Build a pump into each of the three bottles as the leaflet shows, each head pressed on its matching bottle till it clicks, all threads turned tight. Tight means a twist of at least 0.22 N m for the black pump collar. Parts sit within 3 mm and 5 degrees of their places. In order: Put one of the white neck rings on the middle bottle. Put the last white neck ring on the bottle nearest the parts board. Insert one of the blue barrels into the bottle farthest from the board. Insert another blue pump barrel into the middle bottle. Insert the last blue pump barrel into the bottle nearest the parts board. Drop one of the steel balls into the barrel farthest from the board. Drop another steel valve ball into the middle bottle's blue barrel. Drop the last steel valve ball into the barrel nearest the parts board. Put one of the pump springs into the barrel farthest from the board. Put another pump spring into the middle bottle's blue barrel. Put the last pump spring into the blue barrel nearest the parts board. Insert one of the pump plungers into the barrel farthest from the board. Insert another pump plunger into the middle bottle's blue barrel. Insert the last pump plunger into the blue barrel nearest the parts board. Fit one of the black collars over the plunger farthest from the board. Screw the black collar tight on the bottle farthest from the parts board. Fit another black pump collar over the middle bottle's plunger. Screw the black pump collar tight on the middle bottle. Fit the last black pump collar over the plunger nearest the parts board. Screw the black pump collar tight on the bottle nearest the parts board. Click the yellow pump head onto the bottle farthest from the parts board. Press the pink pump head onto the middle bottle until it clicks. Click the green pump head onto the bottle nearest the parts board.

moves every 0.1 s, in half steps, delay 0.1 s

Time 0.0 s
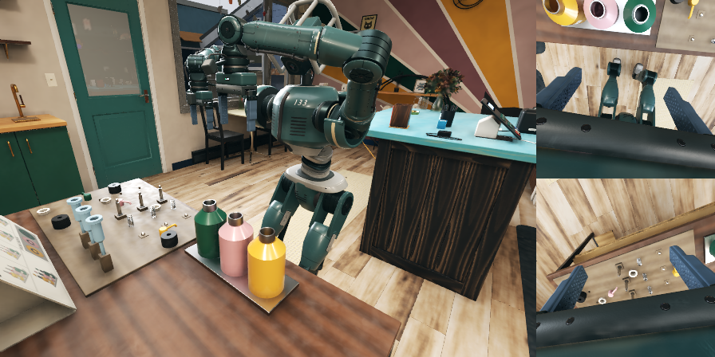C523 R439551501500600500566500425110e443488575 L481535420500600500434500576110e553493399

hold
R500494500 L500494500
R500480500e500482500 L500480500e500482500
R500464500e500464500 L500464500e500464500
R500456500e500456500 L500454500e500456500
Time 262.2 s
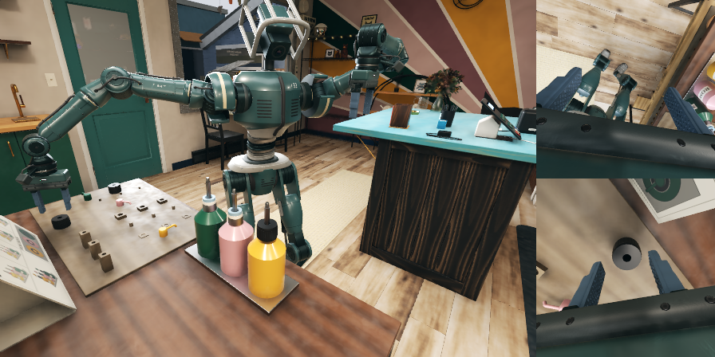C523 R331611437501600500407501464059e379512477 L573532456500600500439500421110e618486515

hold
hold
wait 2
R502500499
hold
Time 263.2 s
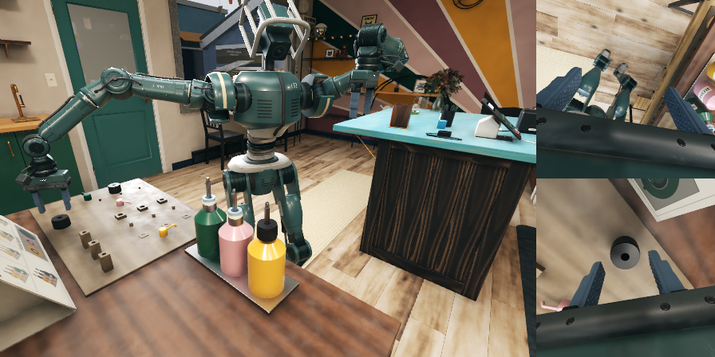C523 R331612438500600500407500464059e379512476 L573532456500600500439500421110e618486515

R500546508e498530493
R499540504
R500532500
R500524500
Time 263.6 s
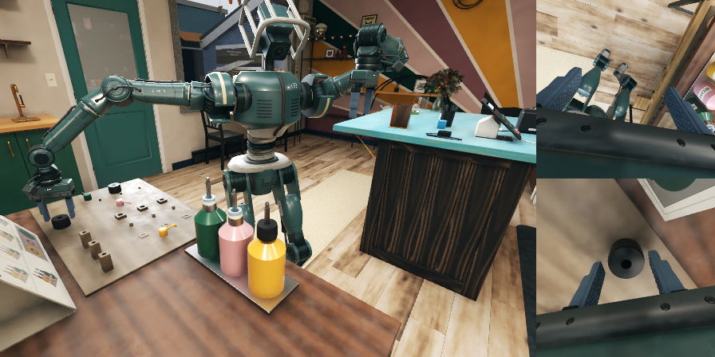C523 R331621439500600500407500464059e379518475 L573532456500600500438500421110e618486515

R500514500
hold
hold
hold
R499500502500500500460
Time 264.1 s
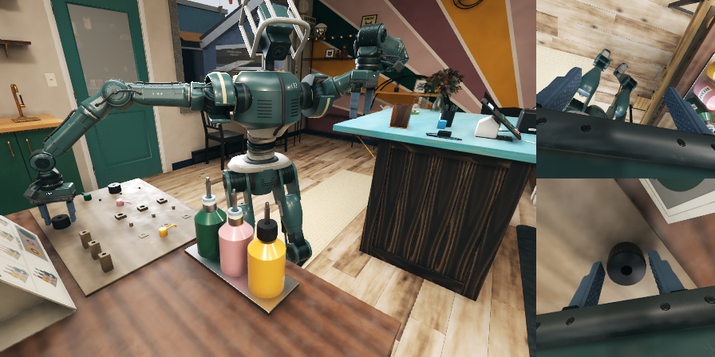C523 R331623439500600500407500463059e379521473 L573532456500600500439500421110e618486515

R499500502500500500460
R500500500500500500460
R500500500500500500460
R500500500500500500490
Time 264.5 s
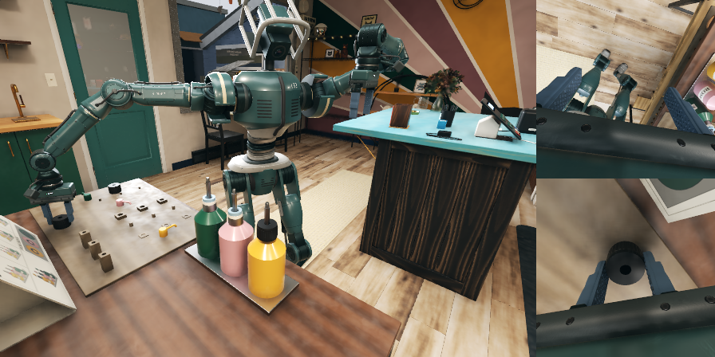C523 R331624439500600500407500463046e379521473 L573532456500600500439500421110e618486515

R500500500500500500490
R502490499500496500490
R505470497500486500500
R516454496502468501500
R531450493502444501500
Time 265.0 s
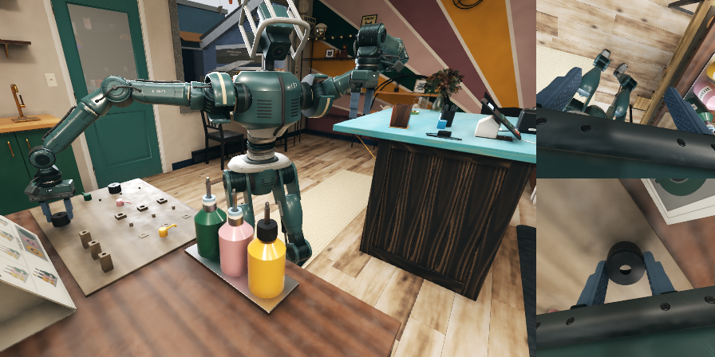C523 R332619439500600500410500456046e379518475 L573532455500600500439500421110e618486515

R545452488502430501500
R552454486500426500500
R555458485500426500500
R555460485502426499500
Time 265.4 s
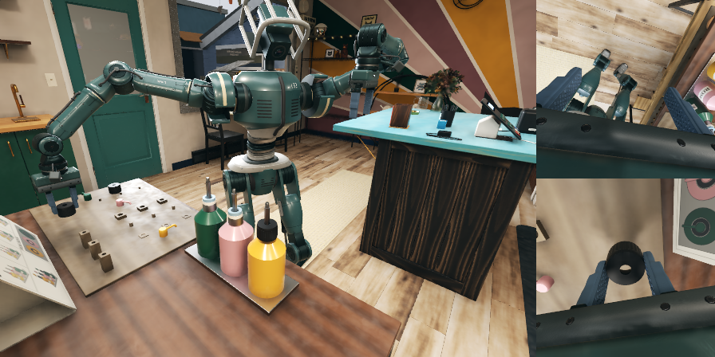C523 R342609436500600500444499417046e378508483 L573532456500600500439500421110e618486515

R555462485502426499500
R556464485502426501500
R556464485500428500500
R558466486502428499500
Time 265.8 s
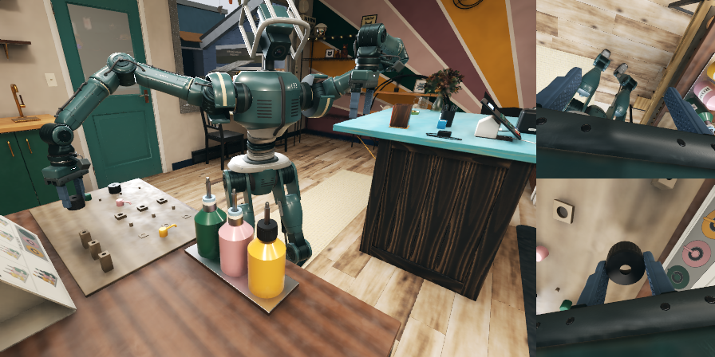C523 R354601433499600500496500400046e379501489 L573532456500600500439500421110e618486515

R559466484502426499500
R559468484502426501500
R558468486500426500500
R560468486500426500500
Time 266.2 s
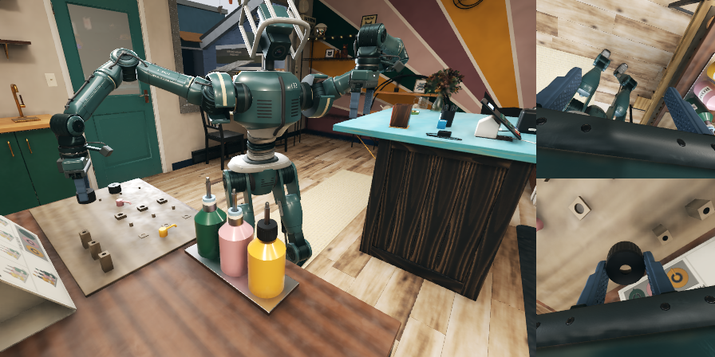C523 R366593430500600500549500413046e380498492 L573532455500600500439500421110e618486515

R559468484502426501500
R559470484502428499500
R561472485502428499500e497508503
R561472485500426500500e497510503
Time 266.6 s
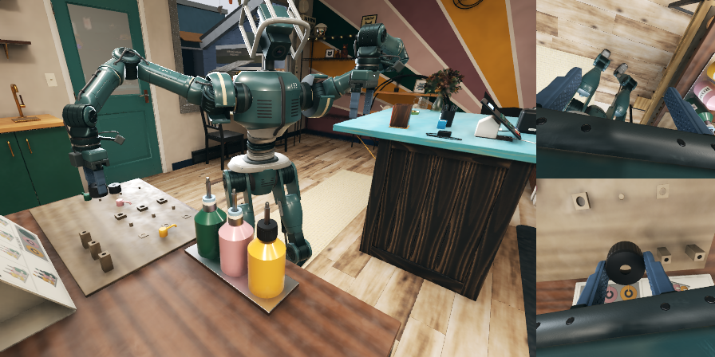C523 R379586426500600500588500452046e381497494 L573532455500600500439500421110e618486515

R561472485500426500500
R561472485502426501500
R561472485502426501500
R561472485502426501500
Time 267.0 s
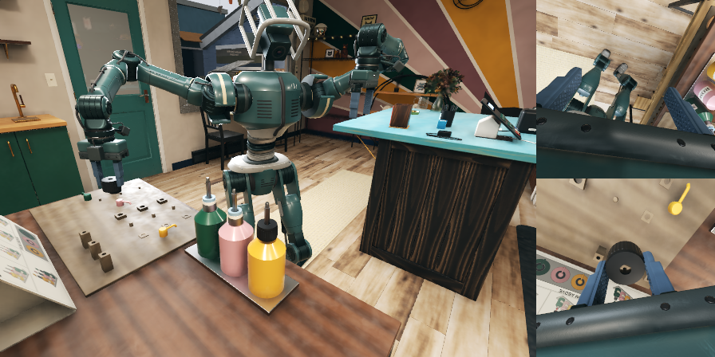C523 R392580423500600500600500507046e380498494 L573532456500600500439500421110e618486515

R547480489501444498500
R523492494501472498500
R506498500
hold
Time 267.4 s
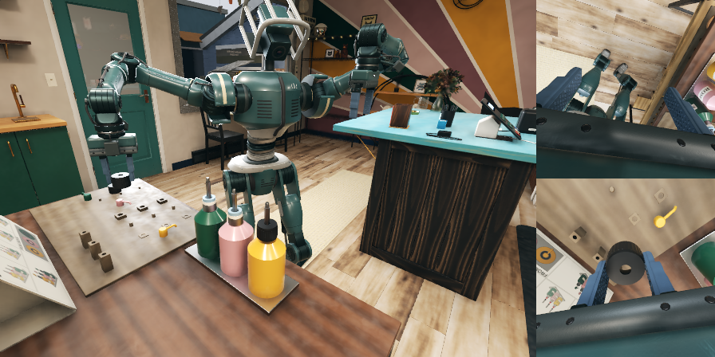C523 R399576421500600500592500539046e380500491 L573532456500600500439500421110e618486515

hold
hold
R525490493500470500500
R552480486500438500500
R563474483501426502500
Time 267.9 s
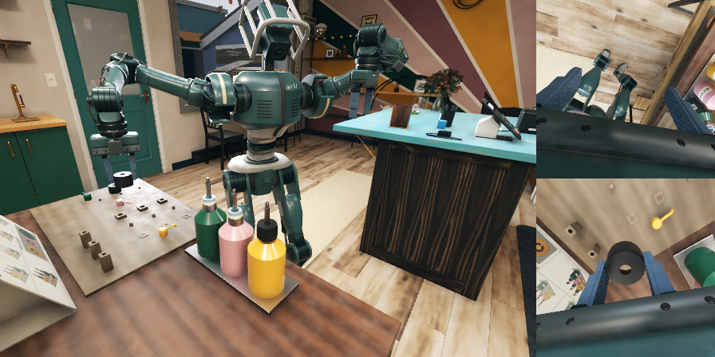C523 R403574420500600500585500553046e380501491 L573532456500600500439500421110e618486515

R563474483502426501500
R563478483500426500500
R563478483500426500500
R563478485500426500500
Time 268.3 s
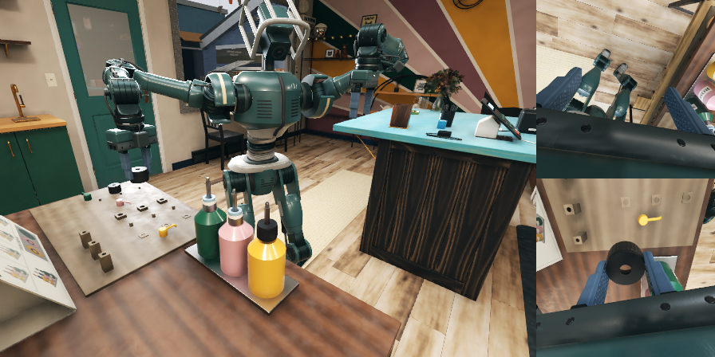C523 R417569416500600500544500590046e379506483 L573532456500600500439500421110e618486515

R563480483501426498500
R563480483501426498500
R563480483502426501500
R563482483500426500500
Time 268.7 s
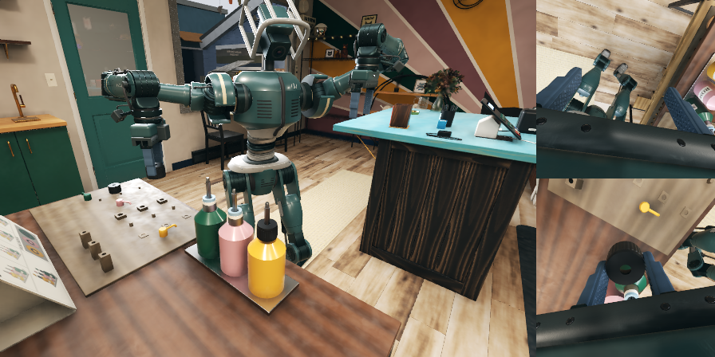C523 R430564413500600500489500599046e380514472 L573532456500600500439500421110e618486515

R565484484500426500500
R565484484500428500500e538556428
R563486483500428500500
R563488483501426498500
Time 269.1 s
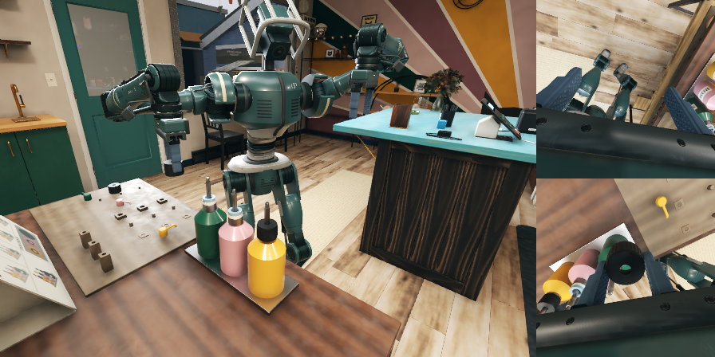C523 R444560409500600500438500579046e387527456 L573532455500600500438500421110e618486515

R565490484501426498500e548520443
R568492482500426500500e547496447
R568492482500426500500e543488454
R567496484501426498500e541484460
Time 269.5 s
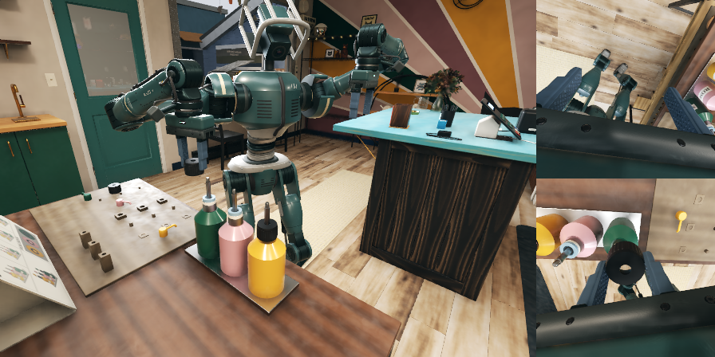C523 R458558405499600500406499534046e397532443 L573532456500600500439500421110e618486515

R566500482499426498500e540474464
R566504482499426498500e544478465
R565506484499428498500e545488467
R558510486499436498500e541492473
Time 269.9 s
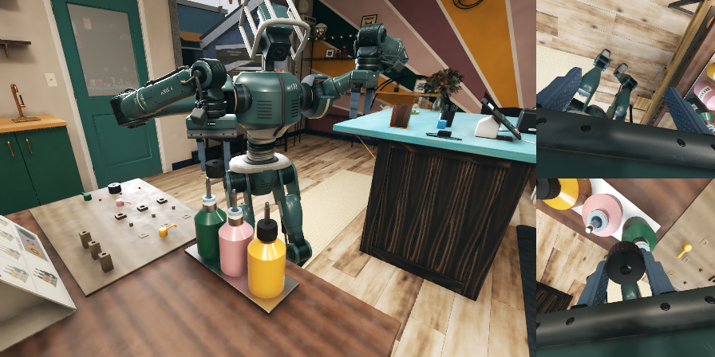C523 R473558401500600500402500479046e407527435 L573532456500600500439500421110e618487515

R545512488499448498500e531492480
R525508493500470500500e520500489
R507502498500490500500e510502495
R500500500
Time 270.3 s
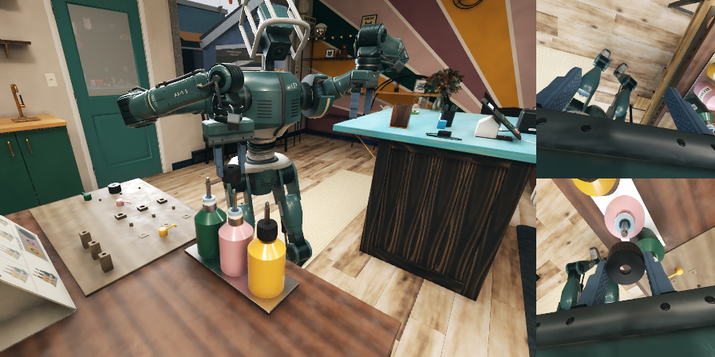C523 R481559399500600500414500450046e414526430 L573532455500600500438500421110e618486515

hold
R501498498
R503500488
R507504477
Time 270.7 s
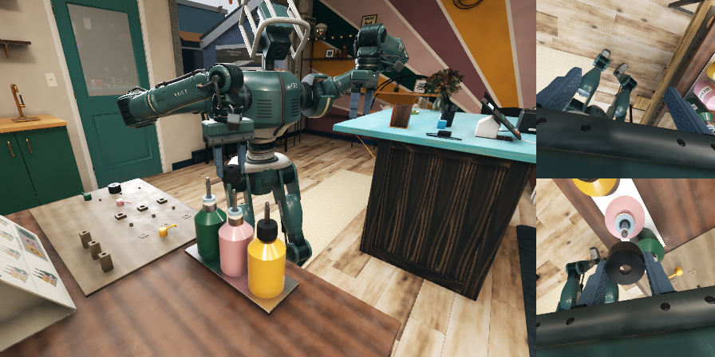C523 R481559399500600500413500450046e414526430 L573532456500600500439500421110e618486515

R509506476
R509504478
R505504483
R503504488
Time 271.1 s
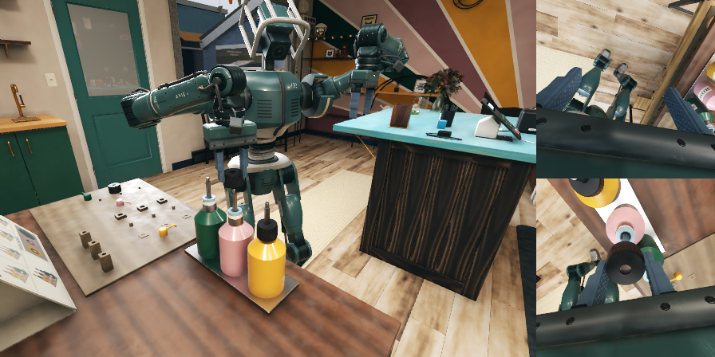C523 R482560394500600500413500450046e417527428 L573532456500600500439500421110e618486515

R502508494
R501514498
R500524500
R498534499
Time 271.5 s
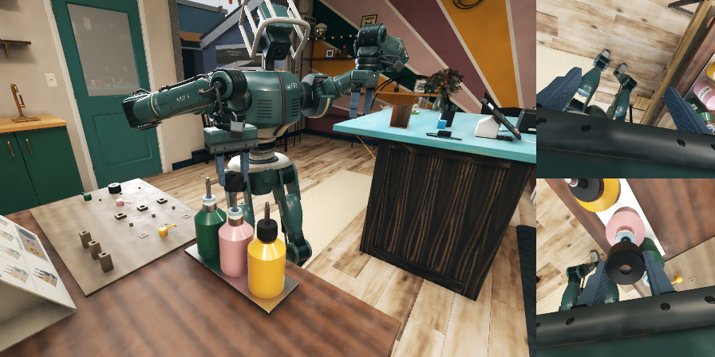C523 R483563393500600500414500450046e418527428 L573532456500600500439500421110e618486515

R498542499
R500546500
R500546500
R500546500
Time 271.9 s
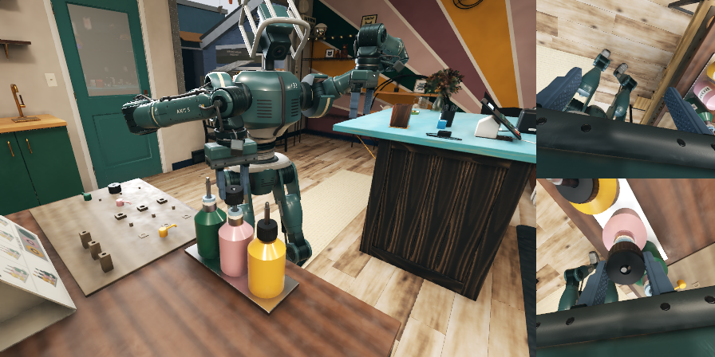C523 R483572392500600500413500450046e417531428 L573532456500600500439500421110e618486515

R500542500
R500536500
R500526500
R500518500
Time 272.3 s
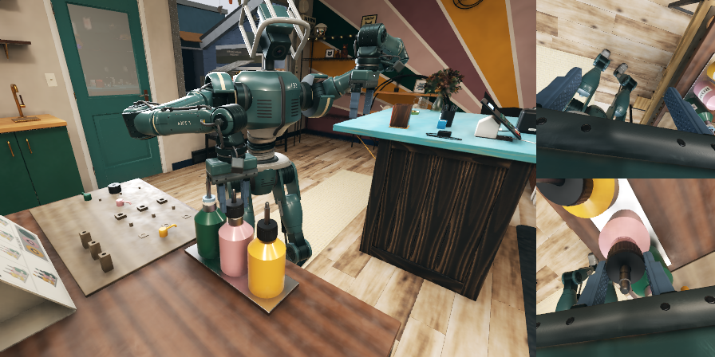C523 R483580393500600500414500450046e416534429 L573532456500600500439500421110e618486515

R500510500
hold
hold
R497504497500500500504
R496504499500508500500
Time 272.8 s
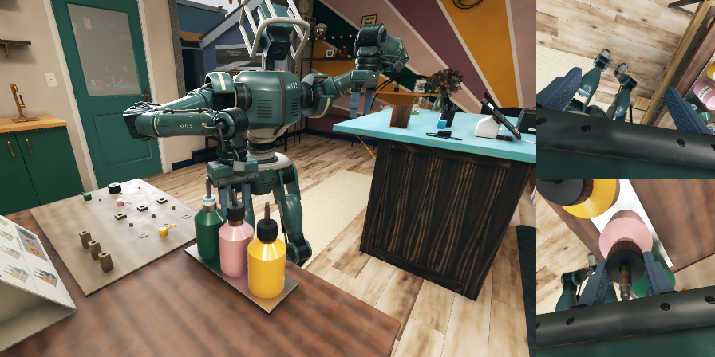C523 R483582393500600500414500450045e417535429 L573532456500600500439500421110e618486515

R496504499500546500500e496494501
R496504501500588500500
R498504501502610501500
R498504501502614501500
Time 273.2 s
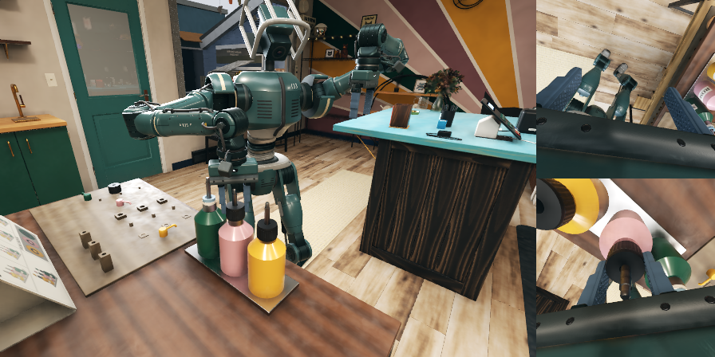C523 R484582393500600500401500490045e416534429 L573532456500600500439500421110e618487515

R499504502502614501500
R499504502502612501500
R501504502504614501500e502498499
R501504502504614501500
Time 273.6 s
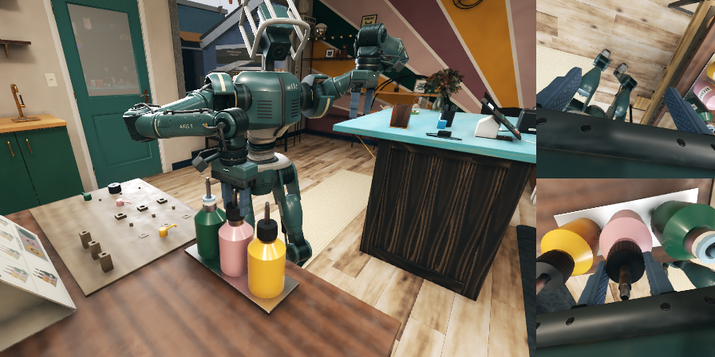C523 R484582393500600499426501567045e417536429 L573532455500600500439500421110e618487515

R501504502504612501500
R503504503504612501500
R503504503504614501500
R504504501504614501500
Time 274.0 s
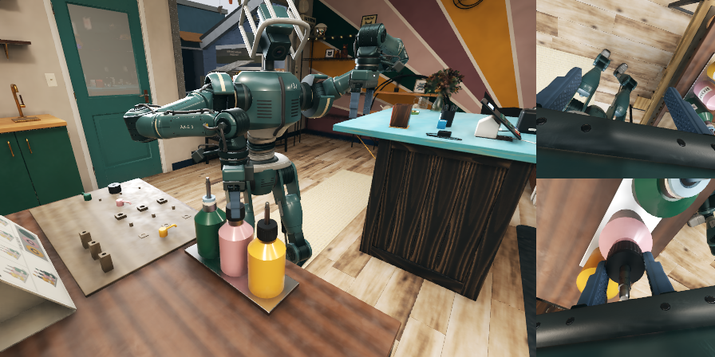C523 R484582392500600499500501600045e417536429 L573532455500600500438500421110e618486515

R504504501504612499500
R504504499502612499500
R504504499502614499500e502500499
R505504497502614499500
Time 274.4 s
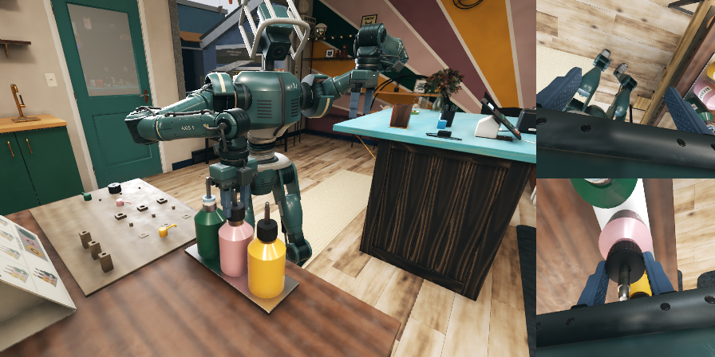C523 R484582392499600499574501567045e418537429 L573532456500600500439500421110e618486515

R505504497502612499500
R505504497502612499500
R503504497501612498500
R504504495501614498500
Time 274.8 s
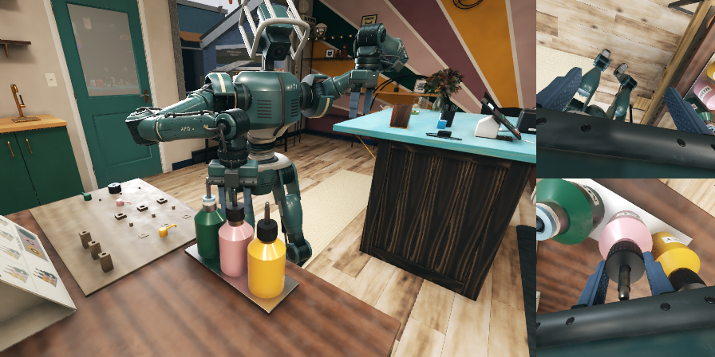C523 R484582392499600500600501491045e418538429 L573532456500600500439500421110e618486515

R502504494501614498500e500500500
R502504494500612500500
R500504494500614500500
R500504494500614500500
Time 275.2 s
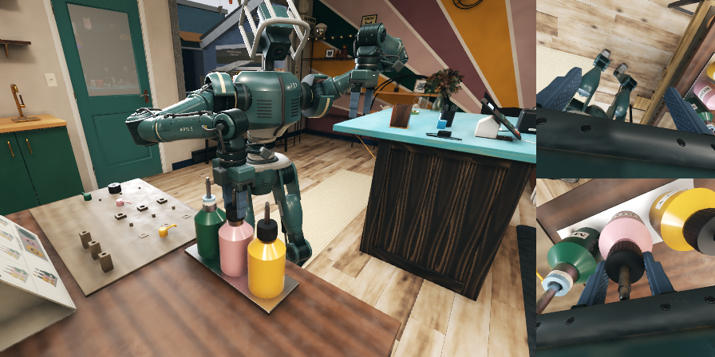C523 R483582392500600501560500420045e418539429 L573532456500600500439500421110e618486515

R499504496499614502500
R497504495499606502500
R497504495500566500500
R498504493500526500500
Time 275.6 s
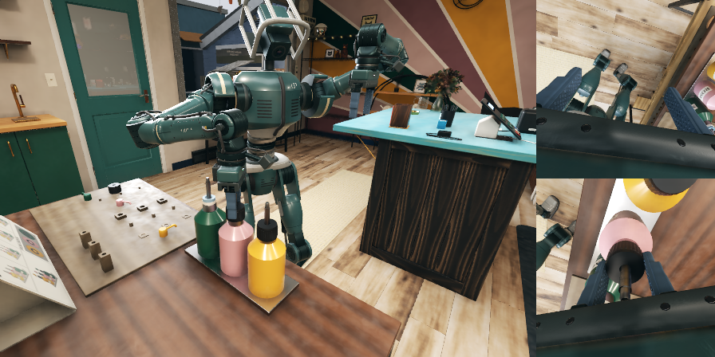C523 R483582392500600500488500401045e418541430 L573532456500600500439500421110e618486515

hold
hold
R501502498500500500500
hold
hold
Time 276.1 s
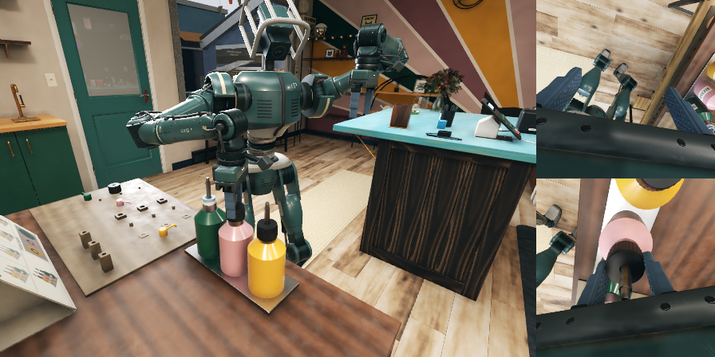C523 R483582392500600500483500401045e418541430 L573532456500600500439500421110e618486515

hold
R500500500
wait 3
R500500500500500500512
hold
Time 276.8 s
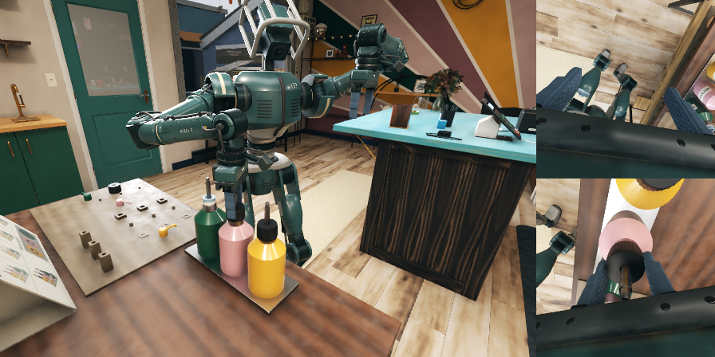C523 R483582393500600500483500401045e418541430 L573532456500600500439500421110e618486515

hold
hold
hold
R502502501500474500500
R504502501500430500500
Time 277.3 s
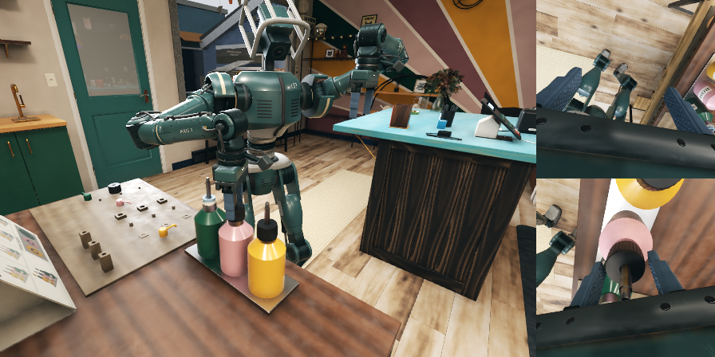C523 R483582393500600500483500401057e418541430 L573532456500600500439500421110e618486515

R504502501500400500500
R502502501500392500500
R500500500498390499500
R500500500499388498500e496488499
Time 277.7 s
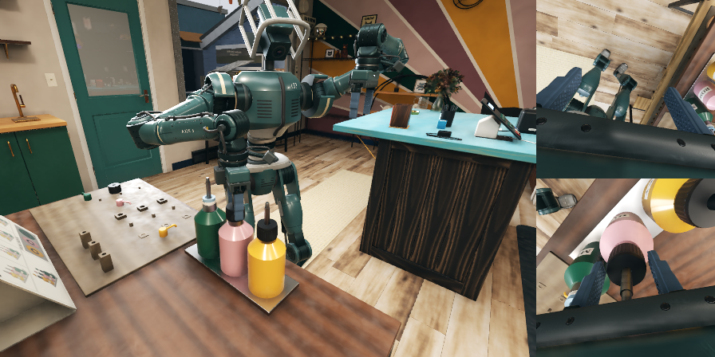C523 R484583393500600500546500411057e418541429 L573532456500600500439500421110e618486515

R500500500500390500500
R500498500500392500500
R500498500500390500500
R500500500501390498500
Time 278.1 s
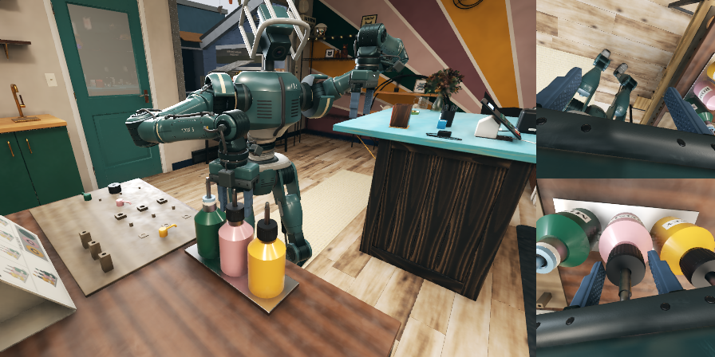C523 R484583393500600500596500473057e418539429 L573532456500600500439500421110e618487515

R500500500501390498500
R500500500498390499500e498490499
R500500500498390499500
R500498500500390500500
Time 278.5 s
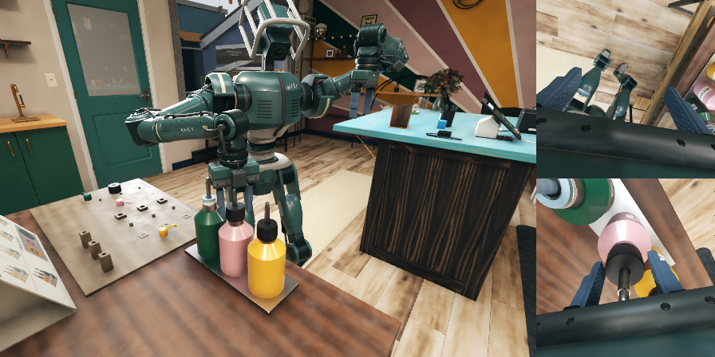C523 R484583393500600500586500552057e418538429 L573532455500600500438500421110e618486515

R500500500500392500500
R500500500498390499500
R500500500499390498500
R500498500501390498500e498492499
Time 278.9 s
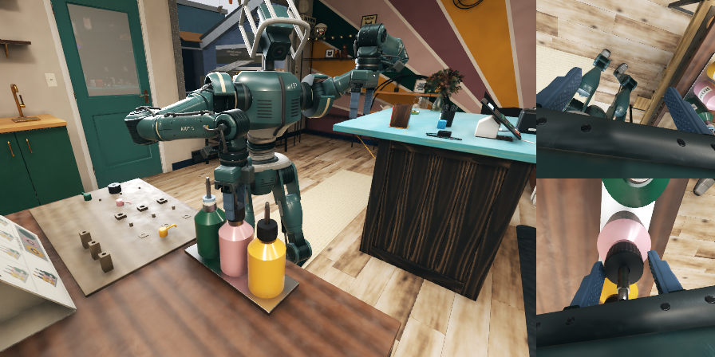C523 R484582393500600500521500598057e417537429 L573532455500600500439500421110e618486515

R500500500500392500500
R500500500498390499500
R500500500498390499500
R500498500498392499500e498492499
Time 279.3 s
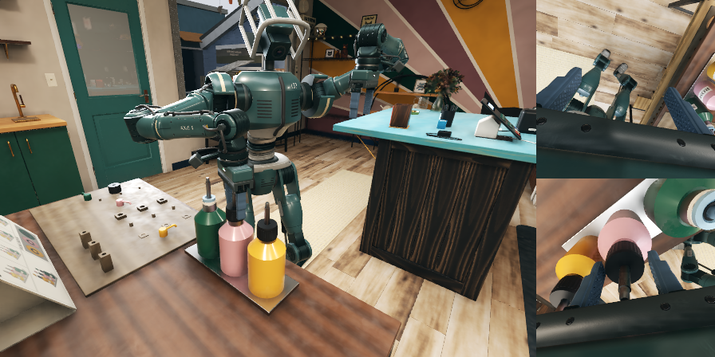C523 R484582393500600500442500582057e417536429 L573532456500600500439500421110e618486515

R500500500500392500500
R500500500500390500500
R500500500500388500500
R500500500499390498500
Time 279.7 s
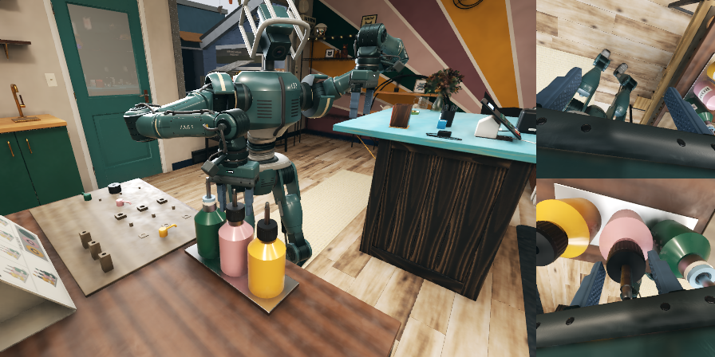C523 R484582393500600500401500514057e417535429 L573532456500600500439500421110e618486515

R500500500499390498500e498490499
R500500500500392500500
R501498498500418500500
R500500500500462500500
